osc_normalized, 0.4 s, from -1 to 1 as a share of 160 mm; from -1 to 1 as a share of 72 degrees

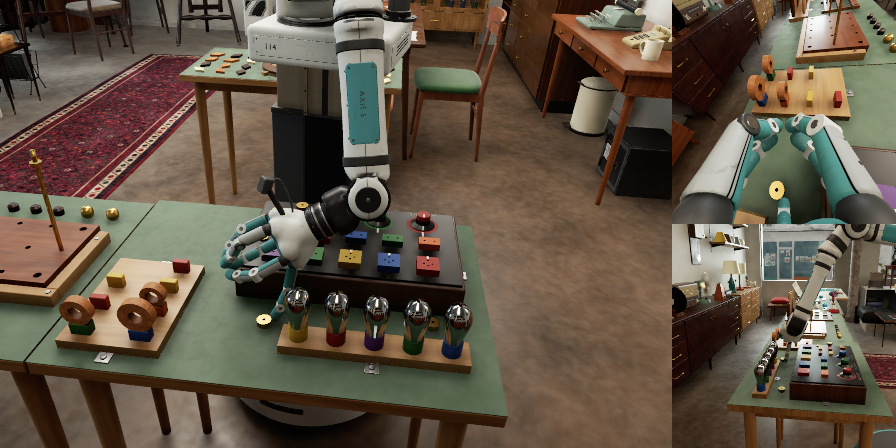R 632 70 109, 38 -80 -47, -56 20 -80, 83, tips 0 -16 146, 15 -5 147, 10 13 146, -69 94 130, -15 -5 147. Base. Camera 1265 424 633, -82 -23 -53, -29 96 3

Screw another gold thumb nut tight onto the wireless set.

[0.070, -0.049, 0.002, 0.000, 0.000, 0.000, -0.05, 0.000, 0.000, 0.000, 0.000, 0.000, 0.000, 0.000, 0.000, 0.000, 0.000, 0.000, 0.000, 0.000, 0.000, 0.000, 0.000, 0.000, 0.000]
